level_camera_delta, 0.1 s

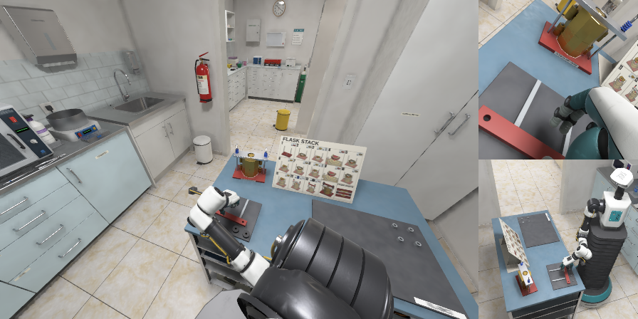R -57 619 431, 0 100 1, 43 0 90, 36, tips 15 22 124, 24 72 125, 6 72 125, -10 40 66, -22 39 60. Base. Head -51 38. Camera 1558, 0 62 79, 100 0 0

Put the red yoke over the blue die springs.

R499517501500500500501t500500500i500500500m500501500r500500499l500500500 B500500500
